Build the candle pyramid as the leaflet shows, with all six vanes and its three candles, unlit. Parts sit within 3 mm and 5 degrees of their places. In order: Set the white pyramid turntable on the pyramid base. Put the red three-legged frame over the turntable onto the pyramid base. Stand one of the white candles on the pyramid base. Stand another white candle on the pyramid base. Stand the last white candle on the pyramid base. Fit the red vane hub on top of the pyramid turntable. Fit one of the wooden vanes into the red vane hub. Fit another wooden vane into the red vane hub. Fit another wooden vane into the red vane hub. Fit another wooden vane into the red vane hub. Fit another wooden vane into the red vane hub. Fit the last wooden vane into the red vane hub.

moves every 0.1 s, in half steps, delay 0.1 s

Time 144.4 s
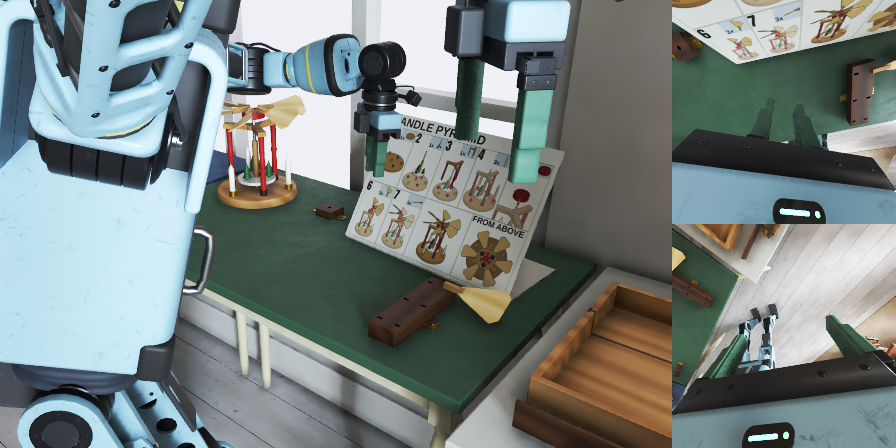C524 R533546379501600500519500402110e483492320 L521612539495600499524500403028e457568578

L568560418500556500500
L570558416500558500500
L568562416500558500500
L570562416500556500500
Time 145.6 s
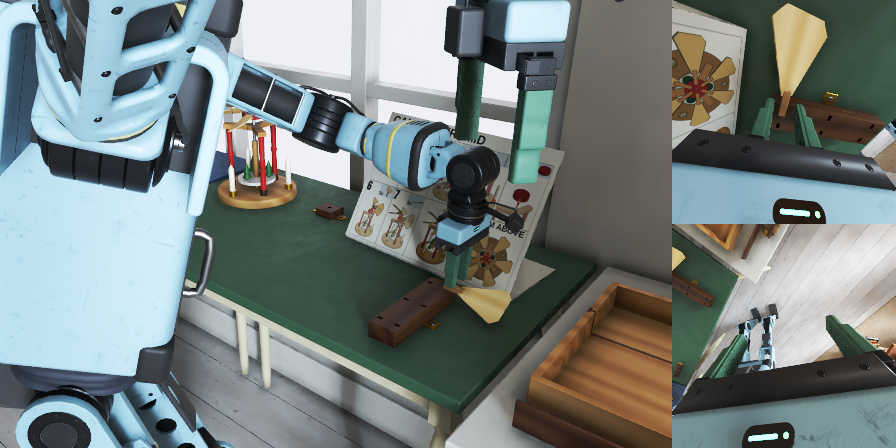C524 R533546379500600500519500402110e483492320 L553647498495600503436499423028e492582539

L498514500
hold
hold
hold
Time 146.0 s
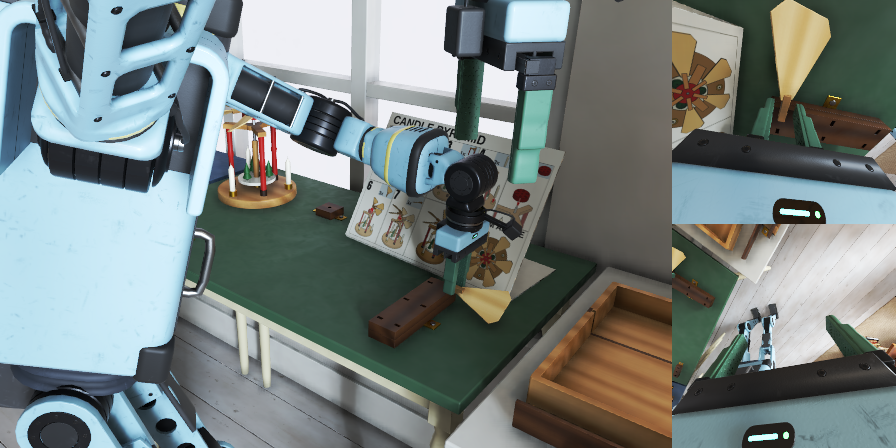C524 R533546379500600500519500402110e483492320 L553649498495600503436499423028e492583538

L500502500
L500506500502500500472
hold
hold
L500500500
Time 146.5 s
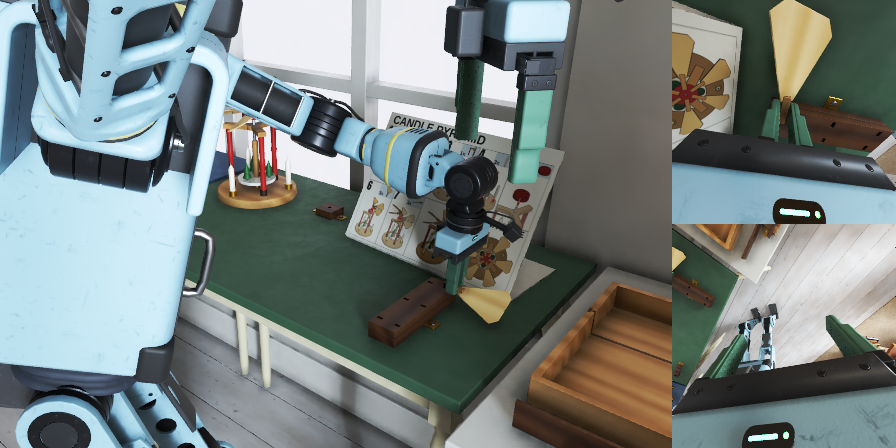C524 R533546379500600500519500402110e483492320 L553649498495600504436500423010e492583538

hold
hold
L500480500e503486509
L500458500
L500438502
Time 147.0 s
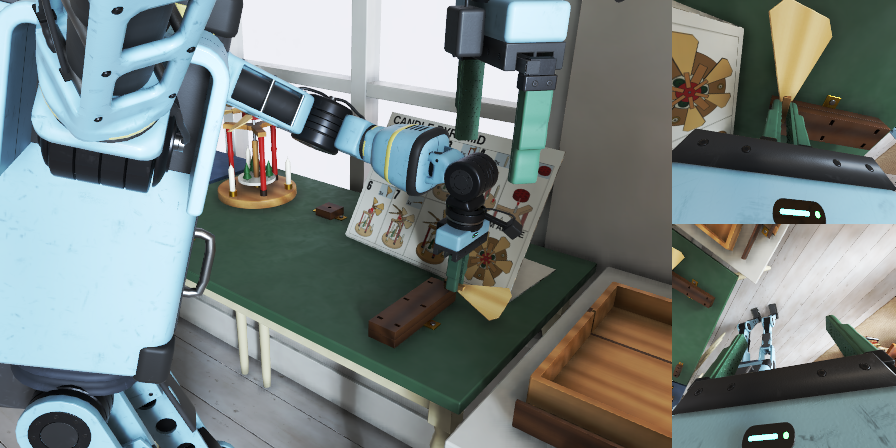C524 R533546379501600500519500402110e482492320 L553645498496600504436501423009e492581539

L492432511500496500500
L472434538500484500500
L449444565498472500500
L438448583498464500500
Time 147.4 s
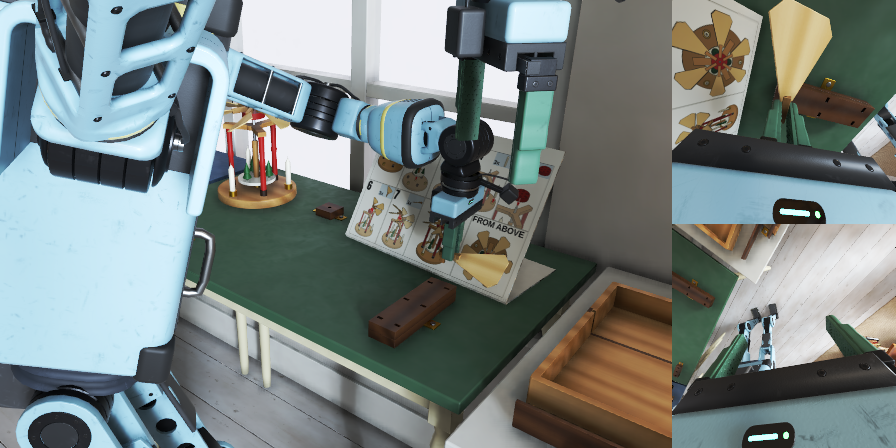C524 R533546378500600500519500402110e483492320 L547631506496600503445501417009e487577550

L433450588500462502500
L431452588500462502500e429474578
L431452588500462500500e423468575
L431452590500460500500
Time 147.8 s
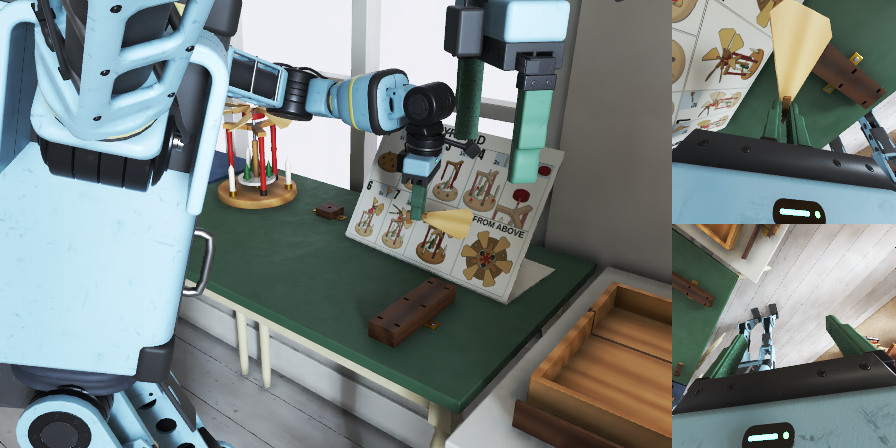C524 R533546379500600500519500402110e482492320 L533620525496600502471501404009e472572568

L431452590500460500500
L433450590500462500500
L431452590498462500500
L431454590498462500500
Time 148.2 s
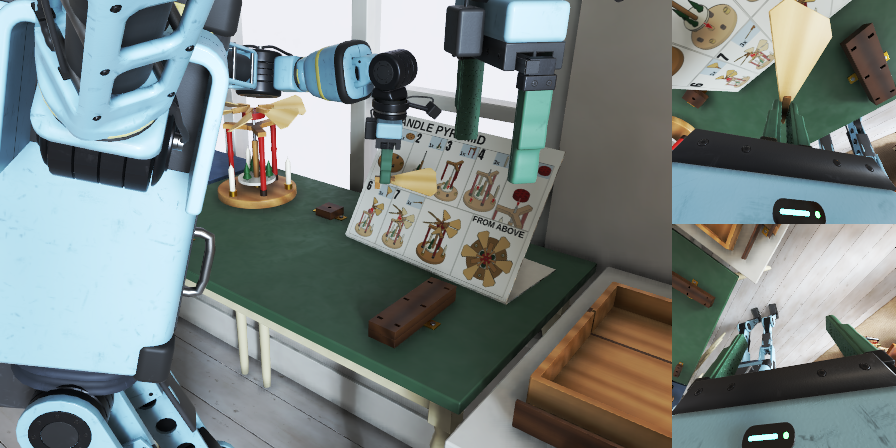C524 R533546379500600500519500402110e483492320 L519610545496600500500500400009e453564581

L430456592500460502500
L433458590500462500500
L433460590500462500500
L430462592500462500500
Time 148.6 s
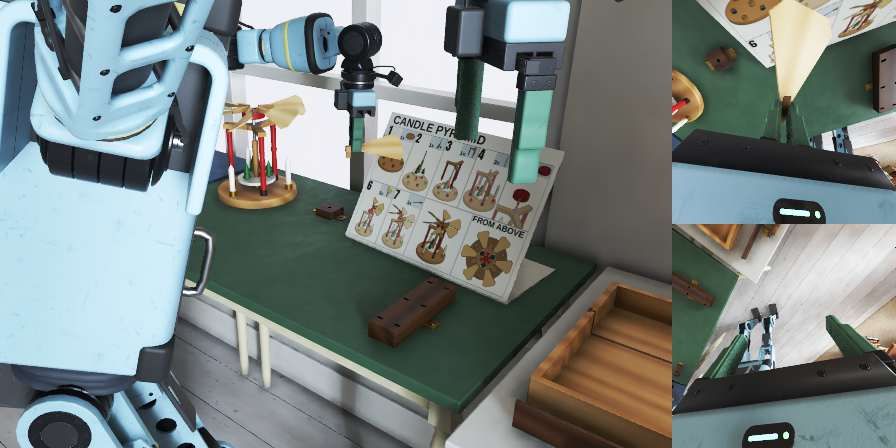C524 R533546379500600500519500402110e483492320 L505600566496600499529500404009e432551587

L428464594500462500500
L428466594502462500500
L430468592502462500500
L428472594500460500500e434444483
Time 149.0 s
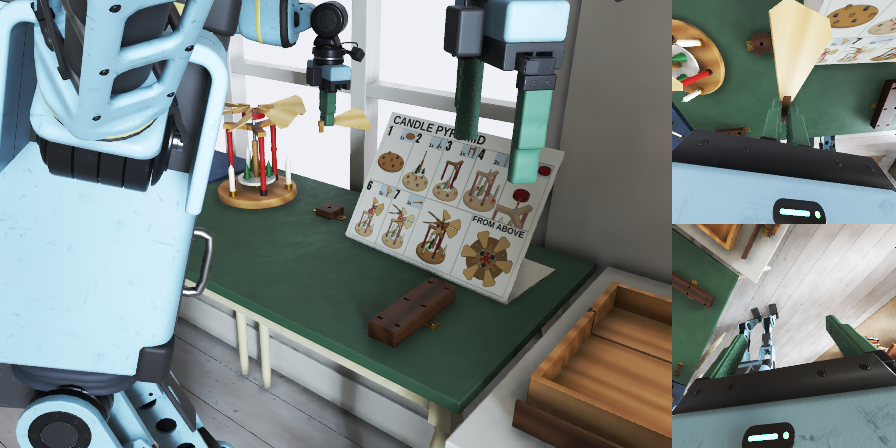C524 R533546379500600500519500402110e483492320 L490593587497600498556500417009e414535587

L428474594500462500500e440454480
L428474596502462498500e452464482
L428476594502462500500e462470484
L427476598502462500500
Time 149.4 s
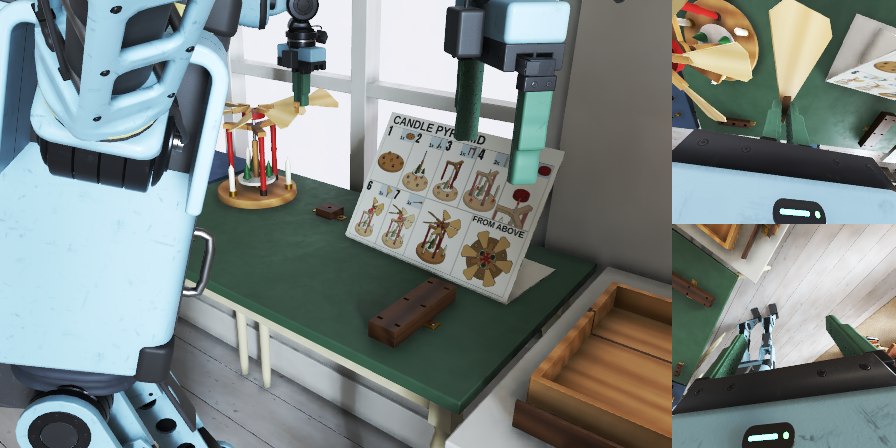C524 R533546379501600500519500402110e482492320 L475587608498600498578500437009e403526583

L428484596500462500500
L430480596502462498500
L428478596502462500500
L426480593502462500500
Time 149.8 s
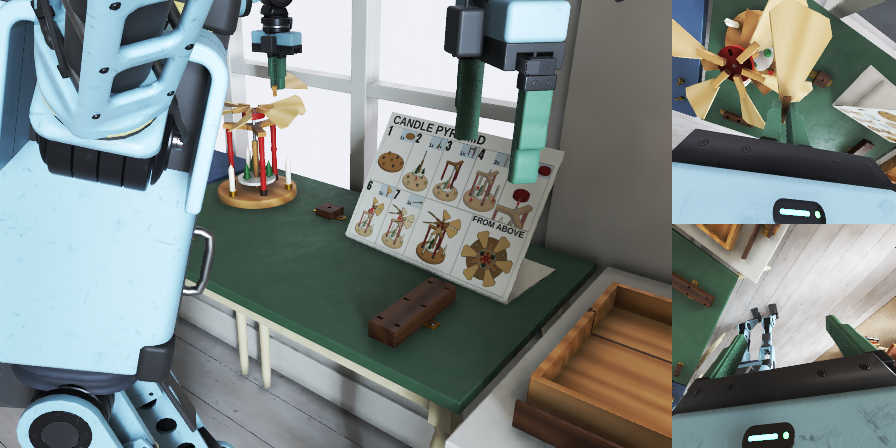C524 R533546379500600500519500402110e482492320 L459583629499600498592500462009e400524582

L430484592502462500500
L443506576502470502500
L461532554502478502500
L481550529
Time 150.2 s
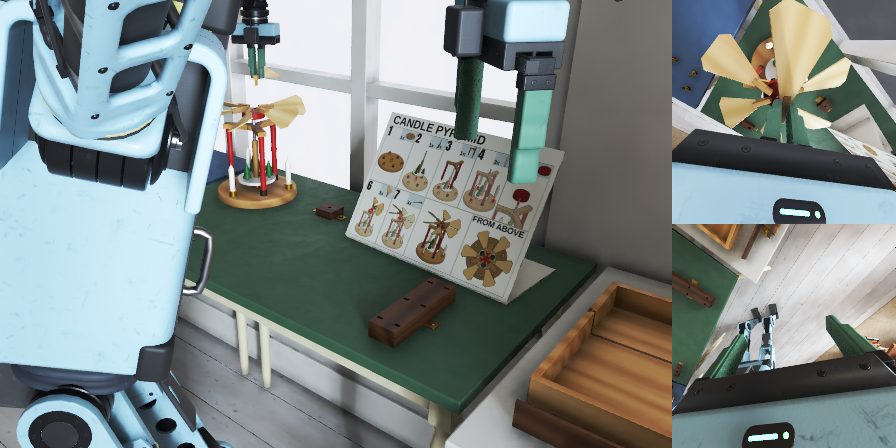C524 R533546379500600500519500402110e482492320 L447584646500600498599500484009e404527583

L494554509
L500546500500500500500
L502536498
L502522500
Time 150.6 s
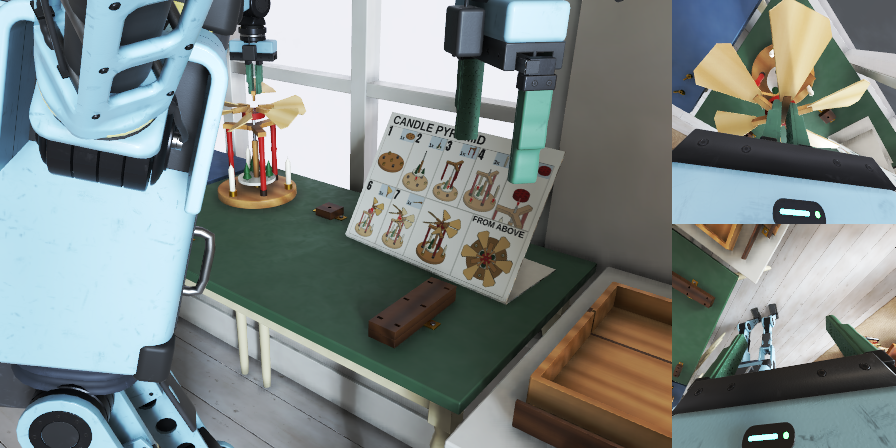C524 R533546379500600500519500402110e482492320 L447594647500600498599500485009e405529584

L500512500
hold
hold
hold
L500502500
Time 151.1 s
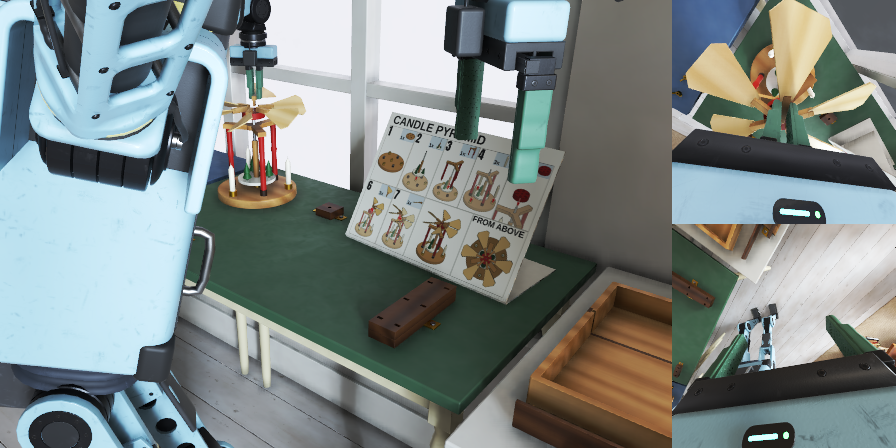C524 R533546379500600500519500402110e482492320 L447596647499600498599500485009e405529584

L502506498500498500500
L502508498
L502510500
L500510500
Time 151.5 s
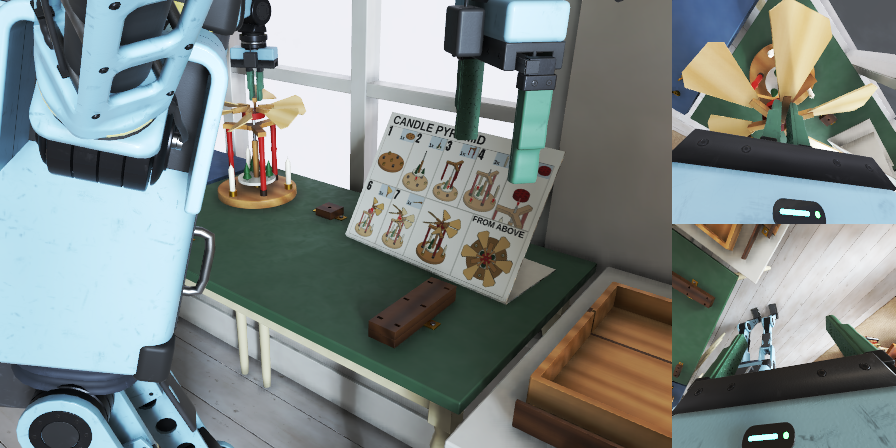C524 R533546379500600500519500402110e483492320 L447597647500600498599500486009e406529584

L500510500
L500508500
L500508500
L500508500
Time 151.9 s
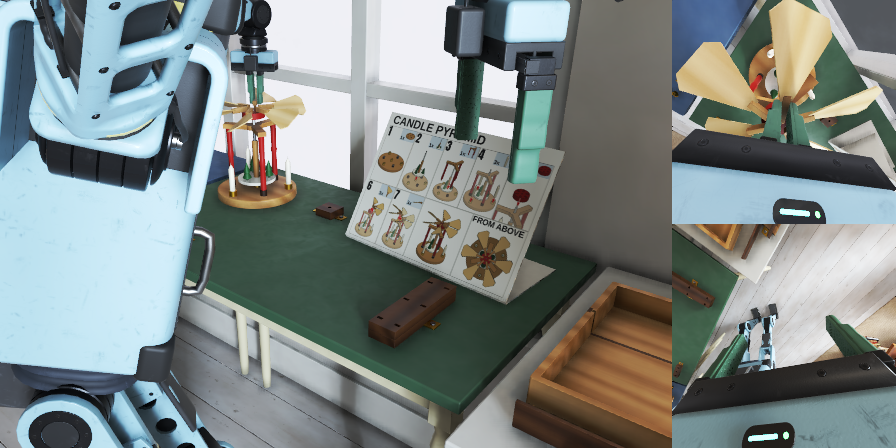C524 R533546379500600500519500402110e483492320 L447599647499600498599500486009e406530584

L500510500
L500510500
L500510500
L500506500
